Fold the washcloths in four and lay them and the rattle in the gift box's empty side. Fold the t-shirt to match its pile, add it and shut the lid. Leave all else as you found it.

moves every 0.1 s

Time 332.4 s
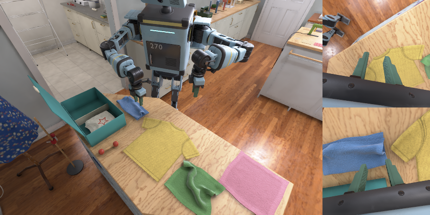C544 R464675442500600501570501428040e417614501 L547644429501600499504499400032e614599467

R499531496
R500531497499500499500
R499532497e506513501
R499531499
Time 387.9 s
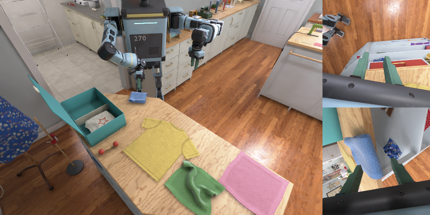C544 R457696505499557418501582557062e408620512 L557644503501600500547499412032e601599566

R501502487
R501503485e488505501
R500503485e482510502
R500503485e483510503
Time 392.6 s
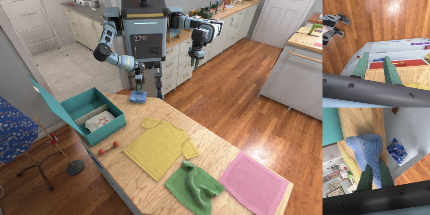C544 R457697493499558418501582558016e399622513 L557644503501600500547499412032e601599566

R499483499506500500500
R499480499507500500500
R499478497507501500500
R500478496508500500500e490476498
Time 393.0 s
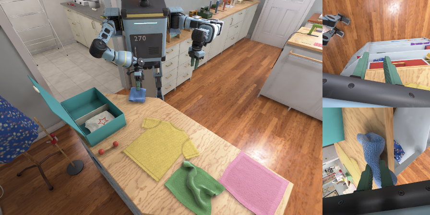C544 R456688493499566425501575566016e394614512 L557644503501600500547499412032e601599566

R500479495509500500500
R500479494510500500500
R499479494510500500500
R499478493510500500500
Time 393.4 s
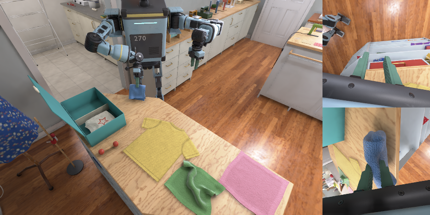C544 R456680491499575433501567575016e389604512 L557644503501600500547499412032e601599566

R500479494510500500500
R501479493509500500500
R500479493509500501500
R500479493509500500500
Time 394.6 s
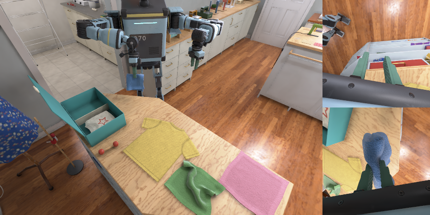C544 R456650481500595468502532595016e382585515 L557644503501600500547499412032e601599566

R500484494506500500500
R500488496504500500500
R500494498
hold
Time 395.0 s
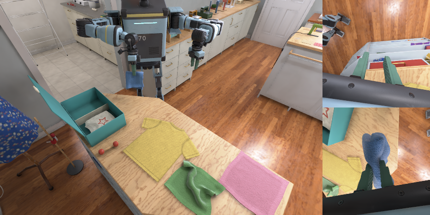C544 R456644480500597474502526597016e382584515 L557644503501600500547499412032e601599566

R500500500
hold
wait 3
R499500500
R492499497500503501500e496496502
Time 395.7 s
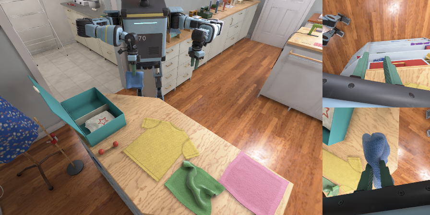C544 R456644480500597474502526596016e382584515 L557644503501600500547499412032e601599566

R484497494499505501500e491495504
R475494491499508500500e484496506
R467493489498511500500
R465494489498511501500
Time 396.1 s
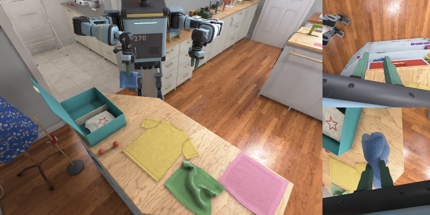C544 R445642476496596472513528595016e376582518 L557644503501600500547499412032e601599566

R465493488498511501500
R465493488498512501500
R465493488497512501500
R465493488497512501500e482496510
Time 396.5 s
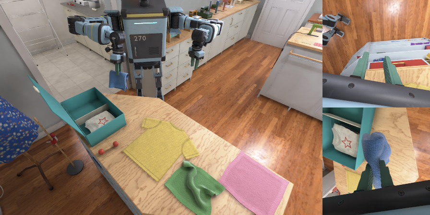C544 R430639471490595470529532590016e367582522 L557644503501600500547499412032e601599566

R465494487498511501500e484496510
R465496487498510501500
R466497487498510501500
R466501486498510501500
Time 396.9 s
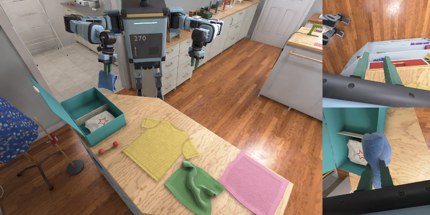C544 R414637466484594469543535584016e360582526 L557644503501600500547499412032e601599566

R466501486498509501505
R466501486498508502500
R466502486499508502500e491501506
R466502485499508501500e492500506
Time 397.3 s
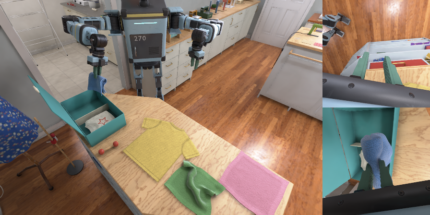C544 R399638460478593470552537576015e355583529 L557644503501600500547499412032e601599566

R466501485498508501500
R466501486498509501500
R466504486498509502500
R467504485498508502505
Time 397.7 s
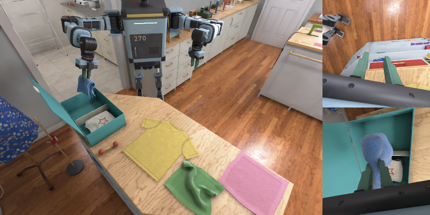C544 R385639454474592471561539569015e352585531 L557644503501600500547499412032e601599566

R470506485498508501500
R472510485499506501500
R475514484e502505497
R478519482e504506496
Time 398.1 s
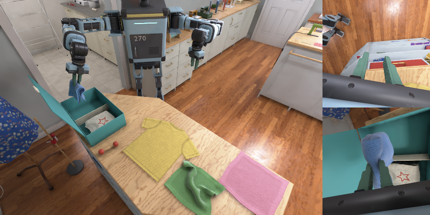C544 R370643447469591472566542562014e352588530 L557644503501600500547499412032e602599566

R480521483499500500500
R484518486
R489514490
R495507495
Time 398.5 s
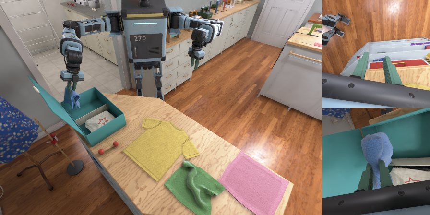C544 R363651441469591471566542562014e354592528 L557644503501600500547499412032e602599566

hold
hold
R500500500
hold
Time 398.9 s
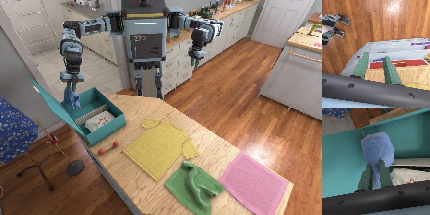C544 R363652441469591471566542562014e354592528 L557644503501600500547499412032e601599566

hold
hold
hold
hold
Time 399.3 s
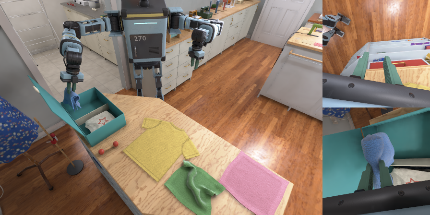C544 R363652440469591471566542562014e354592528 L557644503501600500547499412032e602599566

hold
hold
hold
hold
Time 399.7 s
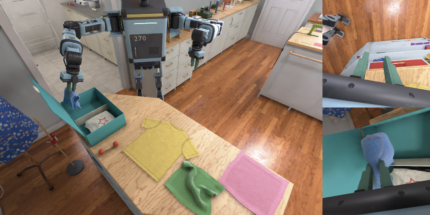C544 R363652440469591471566542562014e354592528 L557644503501600500547499412032e602599566

hold
hold
hold
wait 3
R500503500
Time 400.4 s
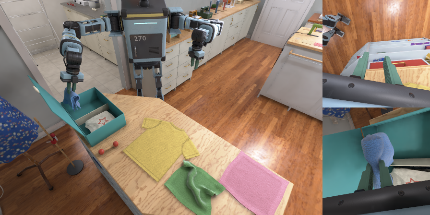C544 R363652440469591471566542562014e354592528 L557644503501600500547499412032e602599566

R500507500
R501512500
R501516500
R501517501
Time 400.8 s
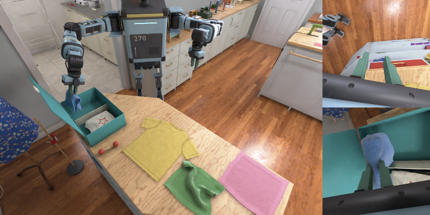C544 R363658440469591471566542562014e355594528 L557644503501600500547499412032e602599566

R501517501
R500517501
R500516500
R501516500
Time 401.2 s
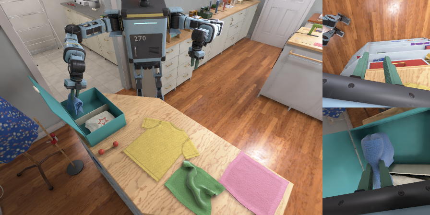C544 R363665441469591471566542562014e355597527 L557644503501600500547499412032e602599566

R501516501e503504498
R502516503e502503498
R504515504
R506515506
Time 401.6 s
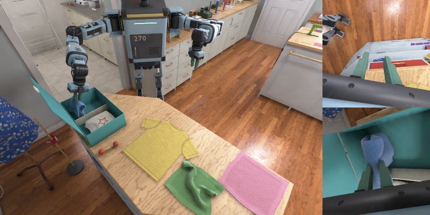C544 R365672442469591471566542562014e356600526 L557644503501600500547499412032e601599566

R507513506
R507513507
R507514508
R507513507
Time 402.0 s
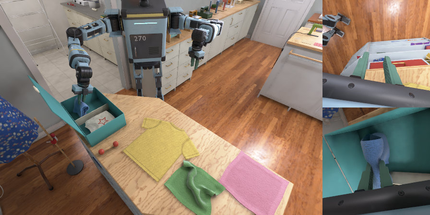C544 R368678445469591471566542562014e356602527 L557644503501600500547499412032e601599566

R507513507
R508514507
R507513507
R505510505
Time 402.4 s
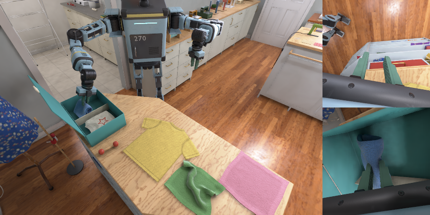C544 R371684448469591471566543562014e356604527 L557644503501600500547499412032e602599566

R504508504
hold
R501501500
hold
R500500500
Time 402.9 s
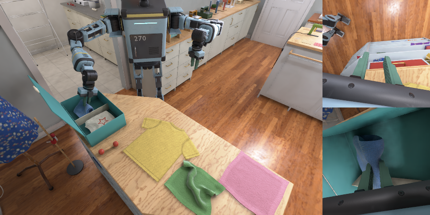C544 R372685448469591471566542562014e356605526 L557644503501600500547499412032e601599566

hold
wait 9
R501502501
R501505501
R502509502
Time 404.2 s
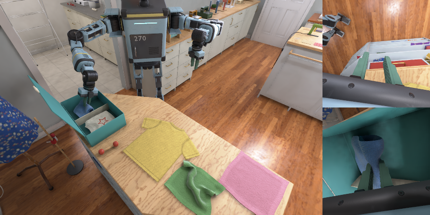C544 R372687449469591471566542562014e356605526 L557644503501600500547499412032e601599566

R502510502
R502509502e503501498
R502506501
R501503501
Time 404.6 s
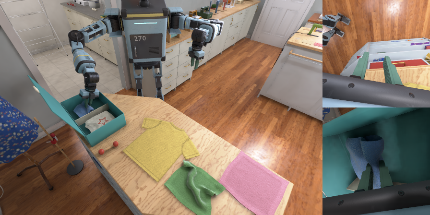C544 R373690449469591471566542562014e357606526 L557644503501600500547499412032e601599566

hold
hold
hold
R500499500500500500531
hold
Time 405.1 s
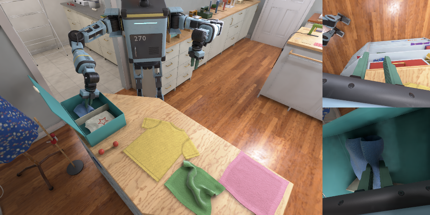C544 R373690450469591471566542562017e357607526 L557644503501600500547499412032e601599566

hold
hold
hold
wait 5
R501498501
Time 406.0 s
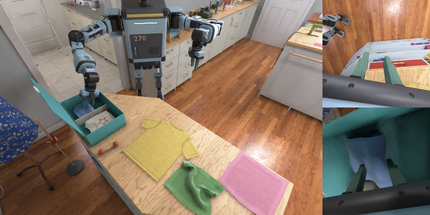C544 R373690450469591471566542562045e357607526 L557644503501600500547499412032e601599566

R503493502
R504487504
R506482506
R506478507
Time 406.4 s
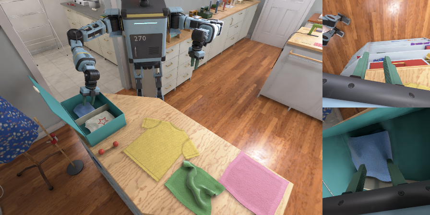C544 R375685451469590471566543562045e355604527 L557644503501600500547499412032e601599566

R506477506
R506477505
R506477505501500499500
R506477505502500498500e497487503
